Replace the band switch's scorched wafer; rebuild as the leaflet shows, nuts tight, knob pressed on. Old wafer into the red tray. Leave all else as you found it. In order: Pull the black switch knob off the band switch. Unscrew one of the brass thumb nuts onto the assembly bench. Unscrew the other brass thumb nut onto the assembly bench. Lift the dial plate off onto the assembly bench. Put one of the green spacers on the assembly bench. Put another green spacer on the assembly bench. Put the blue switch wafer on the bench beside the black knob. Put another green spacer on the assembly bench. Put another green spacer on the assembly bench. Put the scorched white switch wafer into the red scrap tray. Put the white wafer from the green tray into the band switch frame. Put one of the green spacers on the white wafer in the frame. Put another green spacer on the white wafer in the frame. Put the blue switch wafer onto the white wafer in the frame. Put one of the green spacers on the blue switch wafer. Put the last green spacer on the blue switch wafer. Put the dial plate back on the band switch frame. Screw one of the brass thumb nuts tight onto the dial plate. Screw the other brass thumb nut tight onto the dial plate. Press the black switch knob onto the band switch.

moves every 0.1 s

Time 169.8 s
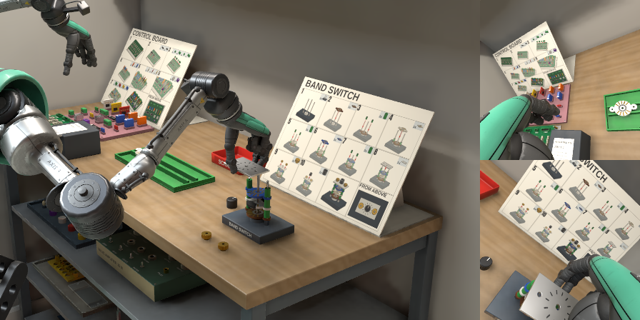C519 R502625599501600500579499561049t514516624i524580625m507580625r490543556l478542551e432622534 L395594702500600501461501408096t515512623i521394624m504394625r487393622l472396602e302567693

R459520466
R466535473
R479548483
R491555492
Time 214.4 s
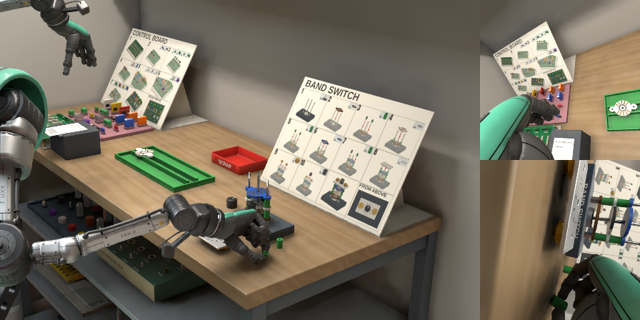C519 R516664568578557475531500595003t518533606i519558608m506545563r490543556l478542551e394643529 L394594702500600501461501408096t515512623i521394624m504394625r487393622l472396602e302567693

Rt500496501i500503500
R500500500t499492500i499509499m500499504r500498503l500499503
Rt500495500i499508500m500498507r500499503
Rm500499509r500498507l501498506
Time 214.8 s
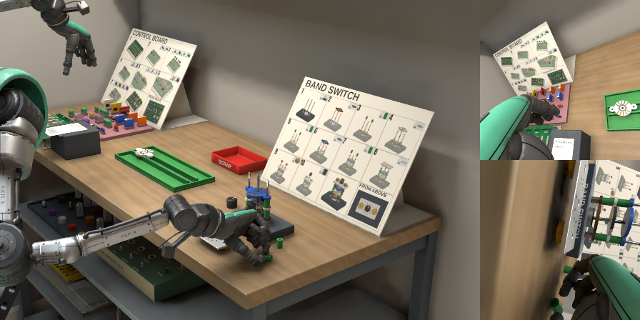C519 R516664568578557475531500595012t517527607i518564608m506544565r490542557l478541552e394643529 L395594702500600501461501408096t515512623i521394624m504394625r487393622l472396602e302567693

Rr500499504l500499504
R498496500m500501504l500500503
R494490501m500500502r500500502l500500502
R492485503500500501500m500500502
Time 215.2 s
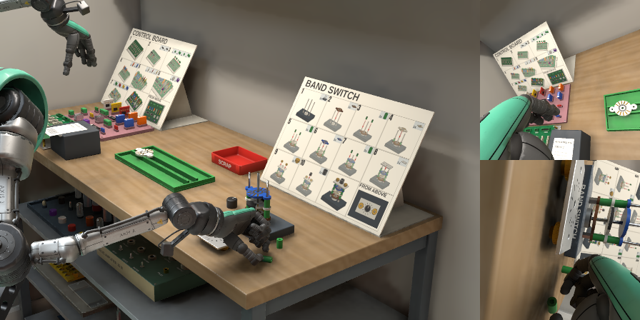C519 R515662568578557475531500595015t518526606i518567608m506544573r490541562l478540557e393643529 L395594702500600501461501408096t515512623i521394624m504394625r487393622l472396602e302567693

R492482503500500502500r500500502
R495483502502500508500r500500502l501500501
R499485500506500517500
R502486499508500524500
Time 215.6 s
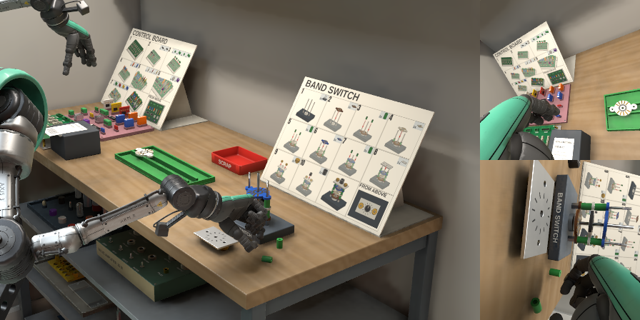C519 R513656569570567477531500595015t518526606i518567608m506543574r490541565l479540559e397639526 L394594702500600501461501408096t515512623i521394624m504394625r487393622l472396602e302567693

R503487498508500527500r500499501l500499501
R504487498508500527500
R505487499509500527500
R505487499509501527500
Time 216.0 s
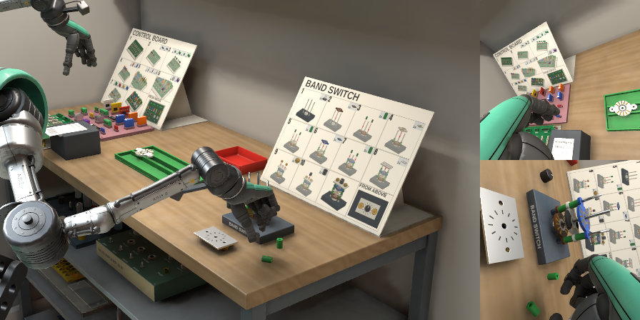C519 R513652569539591487531500595015t518526606i518567608m506543574r490540566l478539559e413629526 L395594702500600501461501408096t515512623i521394624m504394625r487393622l472396602e302567693

R505488498508501527500
R505489498507500524500
R504491498506500520500
R503494499504500514500
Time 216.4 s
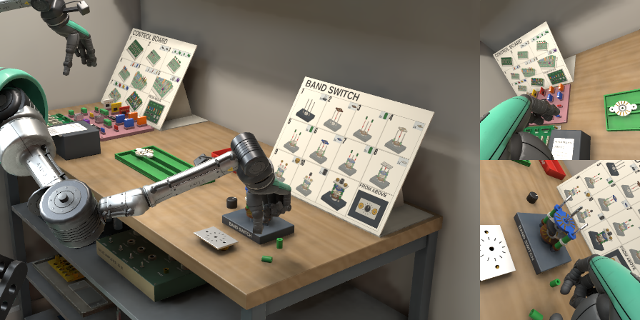C519 R514648569509600497531500595015t518526606i518567608m506543574r490540566l478539560e428621530 L395594702500600501461501408096t515512623i521394624m504394625r487393622l472396602e302567693

R501497500502500507500
R500499500
hold
hold
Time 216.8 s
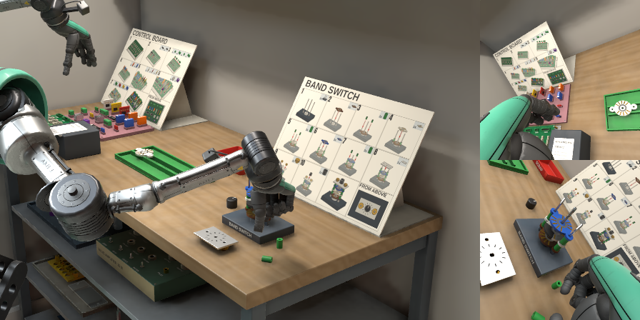C519 R514647569499600500531500595015t518526606i518567608m506543574r490540566l478539560e431620531 L394594702500600501461501408096t515512623i521394624m504394625r487393622l472396602e302567693

R505510498502501506500
R510520496504501513500
R513527495506501517500
R512529495506501518500
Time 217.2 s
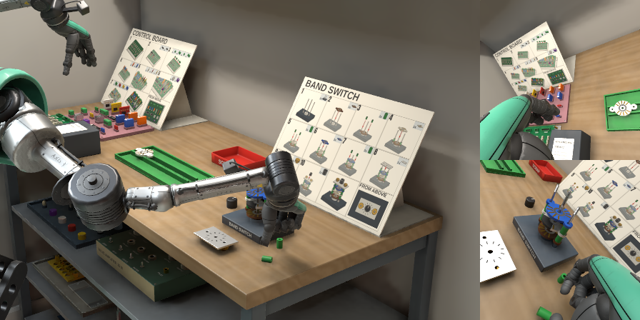C519 R517655568481598506532500595015t518526606i518567608m506543574r490540566l478539560e437617537 L395594702500600501461501408096t515512623i521394624m504394625r487393622l472396602e302567693

R506527496505501513500
R499523498
R495519500500500501500
R496515500
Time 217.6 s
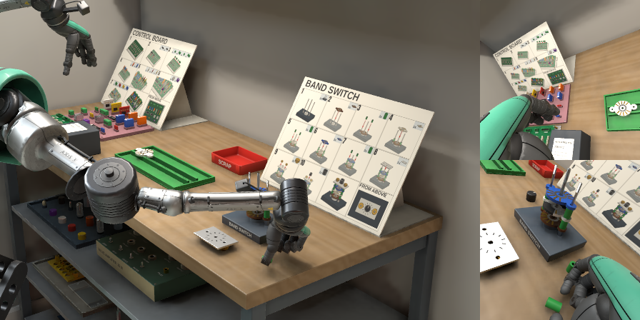C519 R516664567472596509532500595015t518526606i518567608m506543574r490540566l478539560e443616543 L394594702500600501461501408096t515512623i521394624m504394625r487393622l472396602e302567693

R498510500
hold
hold
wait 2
R500500500
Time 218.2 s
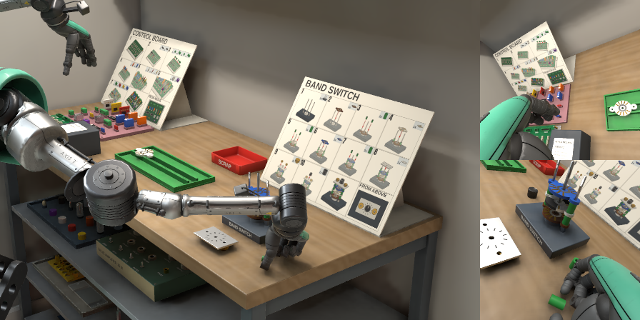C519 R516666567472596509532500595015t518526606i518567608m506543574r490540566l478539560e442618543 L395594702500600501461501408096t515512623i521394624m504394625r487393622l472396602e302567693

R500501500
R500502500
R500502500
R500502500
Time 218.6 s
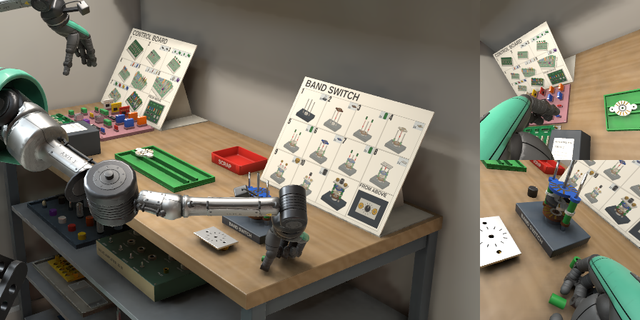C519 R516667567472596509532500595015t518526606i518567608m506543574r490540566l478539560e442618543 L395594702500600501461501408096t515512623i521394624m504394625r487393622l472396602e302567693

hold
R500500500
Rt499501500i499500500
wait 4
Rt500501500i500499500
Rt500505500i500495500
Ri501495500
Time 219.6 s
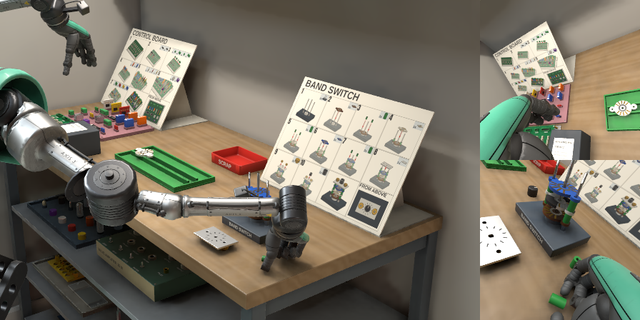C519 R516667567473596509532500595010t517529606i517565608m506543574r490540566l478539560e442618543 L394594702500600501461501408096t515512623i521394624m504394625r487393622l472396602e302567693

Ri500495500
Ri500495500
Rt500501500i500495500
Rt500502500i500495500
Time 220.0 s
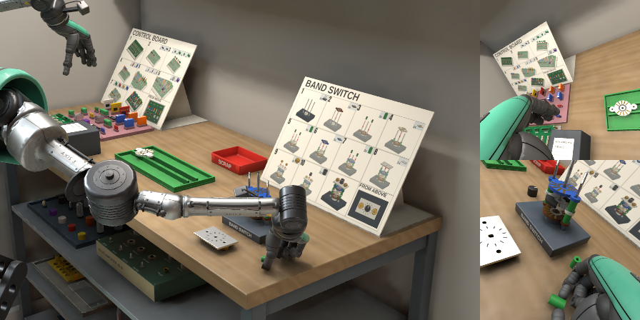C519 R516667567472596509532500595005t517532606i518560608m506543574r490540566l478539560e442618543 L394594702500600501461501408096t515512623i521394624m504394625r487393622l472396602e302567693

Rt500503500i500495500
Rt500504500i500495500
Rt500500499i500499499
Rt501502498i501497497m500500498r500500498l501500498
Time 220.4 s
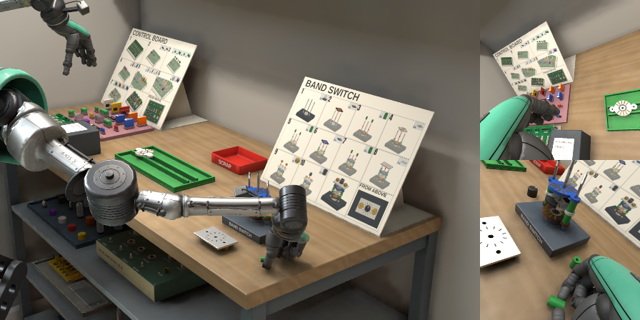C519 R516667567473596509532500595003t517533606i518557608m506543574r490540566l478539560e442618543 L394594702500600501461501408096t515512623i521394624m504394625r487393622l472396602e302567693

Rt501503498i501496497m500500497r500500497
Rt501502499i501498499m500500497l501501497
Rt500501500m500500497r500500497
Rm500500497l500500498
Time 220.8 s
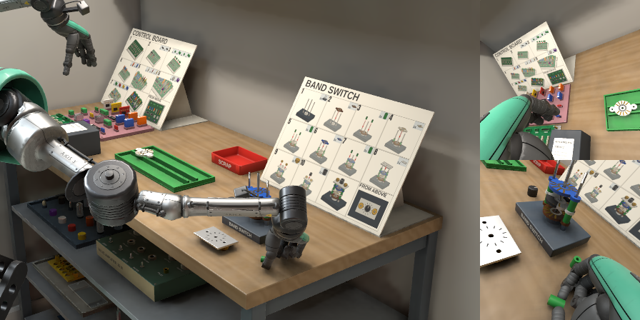C519 R516667567472596509532500595001t518534606i519557608m507543571r490540563l479540557e442618543 L395594702500600501461501408096t515512623i521394624m504394625r487393622l472396602e302567693

Rm500500497r500501498l500501498
Ri500497499
hold
hold
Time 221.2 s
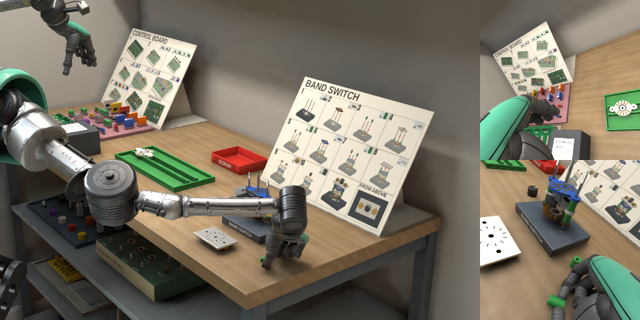C519 R516667567472596509532500595001t518534606i519557608m507543568r490541561l479541555e442618543 L394594702500600501461501408096t515512623i521394624m504394625r487393622l472396602e302567693

hold
R500493500
R500487500
R500484500500500498500
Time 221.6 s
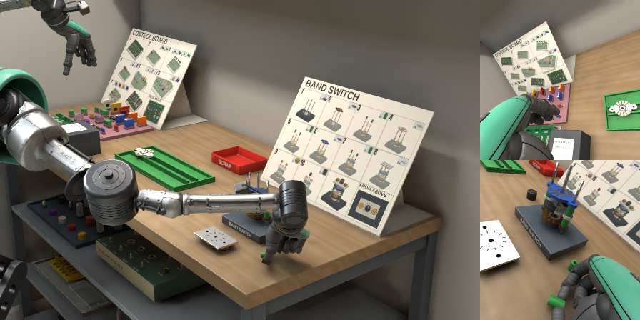C519 R516664567473596509532500595002t518534606i519557608m507543568r490541561l479541555e442617542 L395594702500600501461501408096t515512623i521394624m504394625r487393622l472396602e302567693

R499485500499500495500
R498488500496500488500
R497491501493500480500
R496493501492500476500
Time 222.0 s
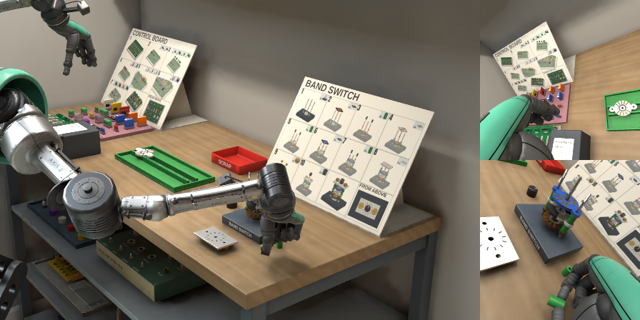C519 R516660567494600502532500595001t518534606i519557608m507543568r490541561l479541555e435621536 L395594702500600501461501408096t515512623i521394624m504394625r487393622l472396602e302567693

R496493501492500475500
R496494501492500475500e465514481
R496495501492500475500
R496496502492500475500
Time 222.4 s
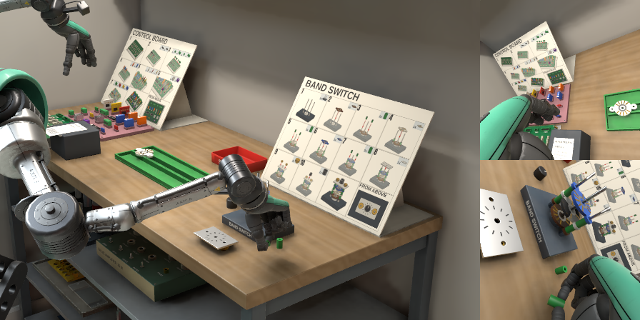C519 R516658567525596491532500595001t518534606i519557608m507543568r490541561l479541555e420627528 L395594702500600501461501408096t515512623i521394624m504394625r487393622l472396602e302567693

R497496502492500474500
R497497502491500475500
R497498501491499475500
R498499501492499475500
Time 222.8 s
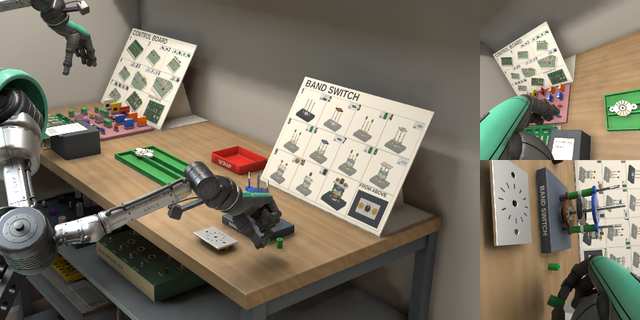C519 R517656567558579480532501595001t518534606i519557608m507543568r490541561l479541555e407634525 L394594702500600501461501408096t515512623i521394624m504394625r487393622l472396602e302567693

R498501501493500475500
R498505501493500479500
R499510500494500484500
R500514500497500491500
